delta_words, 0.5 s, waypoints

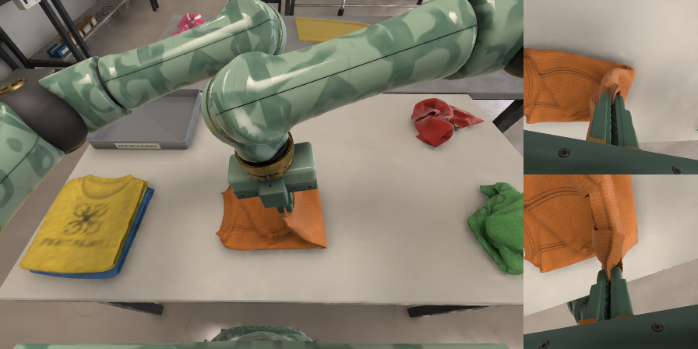R 39 339 184, 25 97 1, 97 -25 0, 3. L 43 336 324, 26 96 -1, 96 -26 0, 3. Base. Head 0 54. Camera 514, 0 81 59, 100 0 0

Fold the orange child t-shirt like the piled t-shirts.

R right 3 tipaway 0 close 3 L right 3 tipaway 0 close 3 B500500500
